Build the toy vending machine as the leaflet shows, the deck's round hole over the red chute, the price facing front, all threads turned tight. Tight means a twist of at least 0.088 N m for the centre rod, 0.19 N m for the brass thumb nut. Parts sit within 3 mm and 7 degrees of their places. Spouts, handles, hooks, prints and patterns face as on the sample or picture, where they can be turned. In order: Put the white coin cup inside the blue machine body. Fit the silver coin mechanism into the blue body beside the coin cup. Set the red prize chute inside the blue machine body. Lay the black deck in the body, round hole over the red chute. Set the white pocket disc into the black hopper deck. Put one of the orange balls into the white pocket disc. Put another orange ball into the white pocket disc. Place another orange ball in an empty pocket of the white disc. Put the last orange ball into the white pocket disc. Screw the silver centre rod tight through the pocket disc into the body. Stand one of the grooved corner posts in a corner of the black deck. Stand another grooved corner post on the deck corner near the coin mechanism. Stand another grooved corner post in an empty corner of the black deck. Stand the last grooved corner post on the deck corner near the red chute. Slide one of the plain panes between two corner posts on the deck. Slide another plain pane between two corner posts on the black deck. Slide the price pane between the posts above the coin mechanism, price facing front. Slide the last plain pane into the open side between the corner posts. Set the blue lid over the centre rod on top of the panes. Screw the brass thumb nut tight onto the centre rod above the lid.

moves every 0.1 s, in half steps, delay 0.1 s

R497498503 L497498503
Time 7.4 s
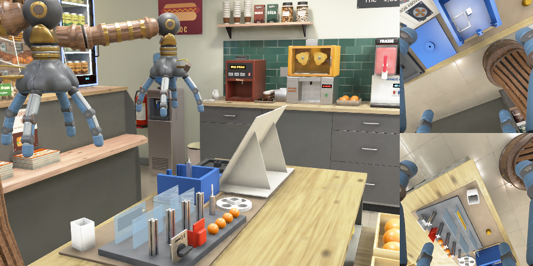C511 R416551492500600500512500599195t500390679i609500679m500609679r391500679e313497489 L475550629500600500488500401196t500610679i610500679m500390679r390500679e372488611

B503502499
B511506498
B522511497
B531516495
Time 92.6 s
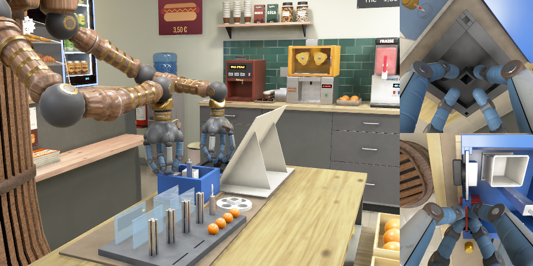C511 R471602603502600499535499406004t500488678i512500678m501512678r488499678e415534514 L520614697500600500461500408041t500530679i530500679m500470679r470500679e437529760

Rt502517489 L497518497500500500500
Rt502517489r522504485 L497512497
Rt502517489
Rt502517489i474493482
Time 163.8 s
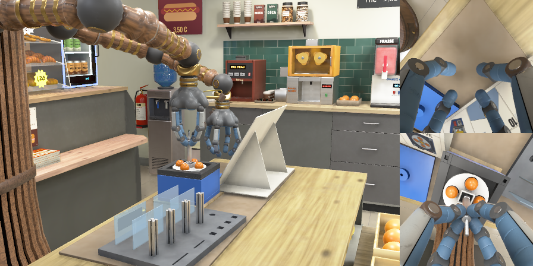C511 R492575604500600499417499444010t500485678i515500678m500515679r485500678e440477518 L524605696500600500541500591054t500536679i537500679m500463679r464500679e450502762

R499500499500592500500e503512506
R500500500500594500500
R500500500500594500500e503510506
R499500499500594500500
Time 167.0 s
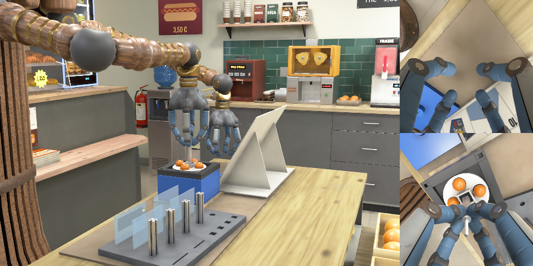C511 R492575604500600500483500401010t500485678i514500678m500515678r485500678e435501516 L524605696500600500541500591054t500536679i537500679m500463679r464500679e450502762

hold
R499498499500500500500
hold
hold
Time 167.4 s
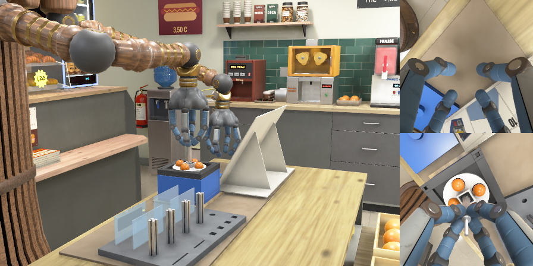C511 R492575604500600500481500402010t500485678i515500678m500515678r485500678e435501516 L524605696500600500541500591054t500536679i537500679m500463679r464500679e450502762

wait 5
R499500499500502500500t500518489i473500482m499472481r528500481
R499502499t500508496i487500493m500487493r513500493
R499502499500498500500t500499500i500500501m500500501r500501500
R497502500500490500500i501500500m500501500r499500500
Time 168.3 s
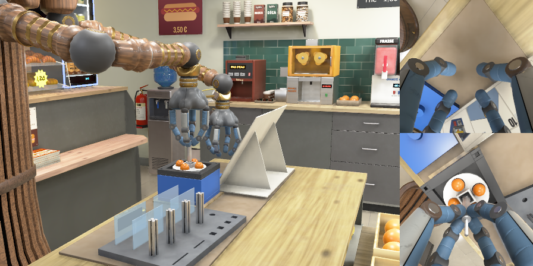C511 R492575604500600500480500402011t500485678i515500678m500515679r485500679e435501516 L524605696500600500541500591054t500536679i537500679m500463679r464500679e450502762

R497502500500470500500t500498499i502500499m500501499r499500499
R499502499501448499500t500498499i502500499m500502499r499500499e504490501
R499500499501428499500t500496499i504499499m501503499r497500499
R496498499500414500500t500495501i506500500m501506500r494500500e507478502
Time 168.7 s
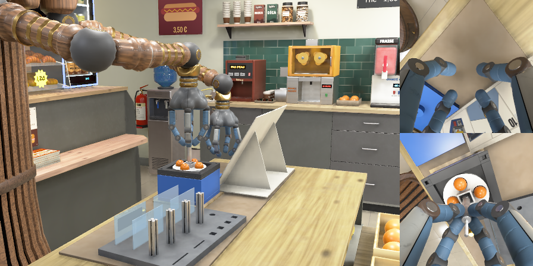C511 R492575604500600500509500400016t500482678i517500678m499518679r482499678e435499516 L525605696500600500541501591054t500536679i537500679m500463679r464500679e450502762

R496498499500408500500i505500501r494501500
R499496499500408500500m500503501r496500501e506478500
R499496499500408500500r499500501
R496498499500408500500t500499500e507482504
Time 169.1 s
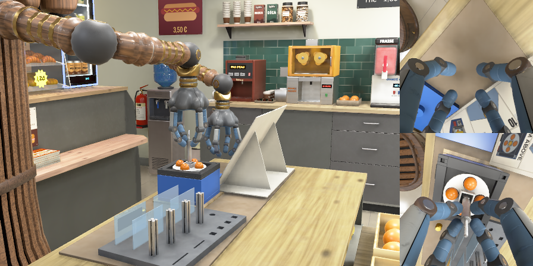C511 R492575604500600500572500430025t500478679i522500679m500523679r476500679e436494516 L524605696500600500541501591054t500536679i537500679m500463679r464500679e450502762

R497498497500408500500
R499498499501408501500e504482501
R496498499501408501500
R499498499500408500500
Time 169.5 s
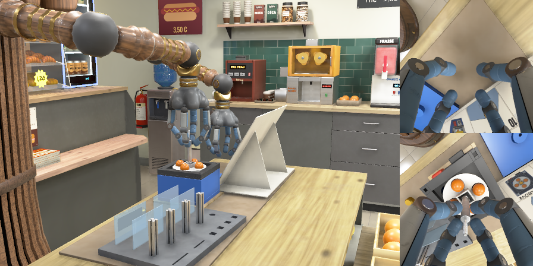C511 R492575604500600500600500494026t500477679i523500679m500523679r477500679e437490516 L525605696500600500541501591054t500536679i537500679m500463679r464500679e450502762

R499498499500408500500e507488507
R497498497500410500500
R496498499500410500500e506488506
R496498499500408500500
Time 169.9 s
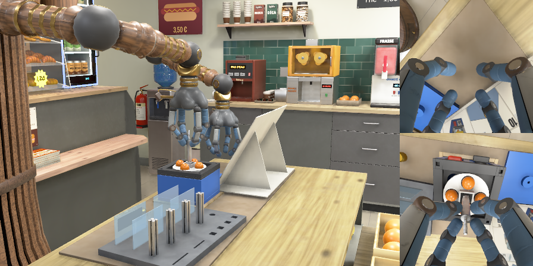C511 R492575604499600500580500560026t500477679i523500679m500523679r477500679e438487516 L524605696500600500541501591054t500536679i537500679m500463679r464500679e450502762

R499498499501408499500e506488506
R499500499500408500500
R497498497500408500500e504488504
R497498497500408500500
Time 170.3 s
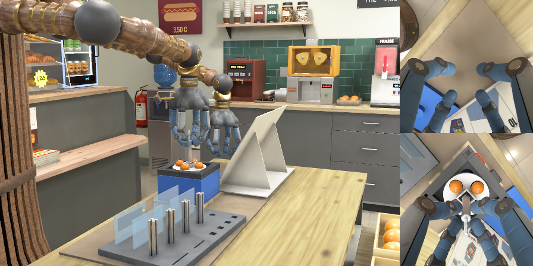C511 R492575604499600500520500598026t500477679i523500679m500523679r477500679e439484517 L524605696500600500541500591054t500536679i537500679m500463679r464500679e450502762

R497498497500408500500e504490504
R496500499500408500500
R497498500500408500500e504496507
R499498499500408500500
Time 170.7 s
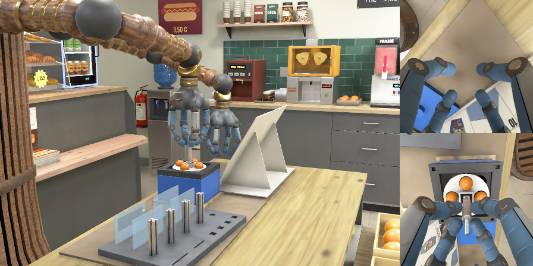C511 R492575604499600500451500587026t500477679i523500679m500523679r477500679e439482517 L524605696500600500541500591054t500536679i537500679m500463679r464500679e450502762

R497498497501408499500e503490503
R496500499501408499500
R499498499500408500500
R496498499500408500500e506496509
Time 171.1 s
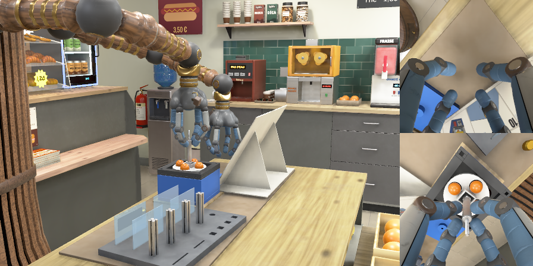C511 R492575604500600500406500534026t500477679i523500679m500523679r477500679e439480517 L524605696500600500541500591054t500536679i537500679m500463679r464500679e450502762

R496498499500408500500
R499498499500408500500e503490503
R499498499500410500500
R497498497501414499500e501494501
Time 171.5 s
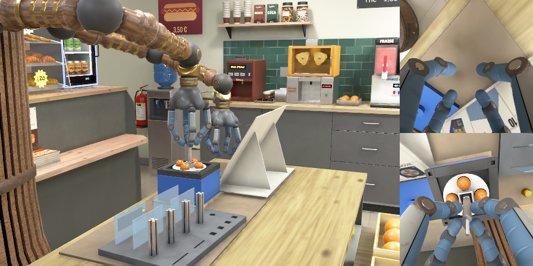C511 R492575604500600499407499464026t500477679i523500679m500523679r477500679e440478518 L524605696500600500541500591054t500536679i537500679m500463679r464500679e450503762

R496498499501426499500
R496498499500446500500
R496498499500472500500
hold
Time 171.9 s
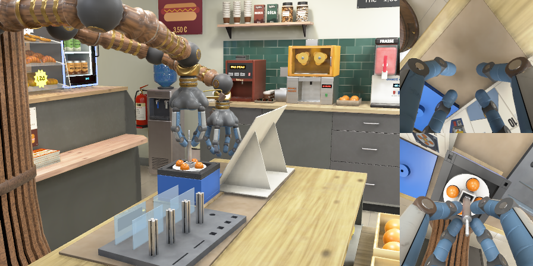C511 R492575604500600499435500424026t500477679i523500679m500523679r477500679e440477518 L524605696500600500541500591054t500536679i537500679m500463679r464500679e450502762

hold
hold
hold
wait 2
R497498497500504500500t500503500i497500500m500496500r504500500
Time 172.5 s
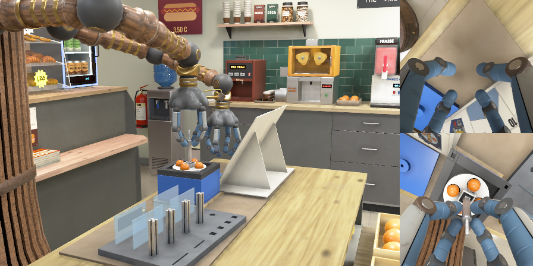C511 R492575604500600500435500424026t500477679i523500679m500523679r477500679e440477518 L524605696500600500541501591054t500536679i537500679m500463679r464500679e450502762

R497498497500506500500t500508500i495500500m500494500r506500500
R497500497500508500500t500510500i495500500
R496500499500512500500t500505500i495500499m500494499r506500499
R496498499500526500500t500499500i494500500m500494500r506500500
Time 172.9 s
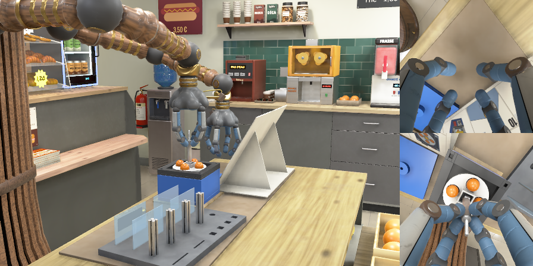C511 R492575604500600499430500428014t500484679i518500679m500518680r482500679e440477518 L524605696500600500541501591054t500536679i537500679m500463679r464500679e450502762

R497498497500546500500t500502499i499500499m500497499r502500499e503506506
R497500497500568500500t500511494i488500493m499487492r512500492
R497500497500584500500t500519489i478501485m499477484r523500484e503510506
R497500497500592500500t500521487i473501482m499471480r528500481
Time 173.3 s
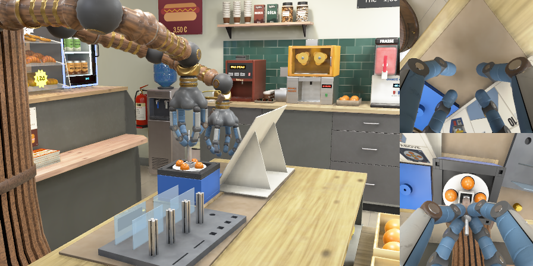C511 R492575604499600500405499470011t500485679i515500678m501516679r484500678e440478517 L524605696500600500541501591054t500536679i537500679m500463679r464500679e450502762

R496498499500592500500t500522486i472500481m499470479r529500480e500508500
R496496499500592500500
R496496499500592500500r529499480e503512506
R497496500500592500500
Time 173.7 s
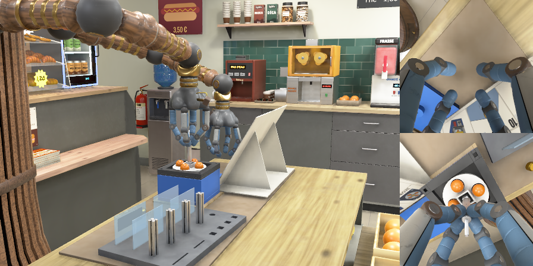C511 R492575604499600500408499540010t500486678i515500677m501515679r485500678e439480517 L525605696500600500541500591054t500536679i537500679m500463679r464500679e450502762

R497496500500592500500e503512506
R496496499500592500500
R497496500500592500500e503510506
R497498500500594500500
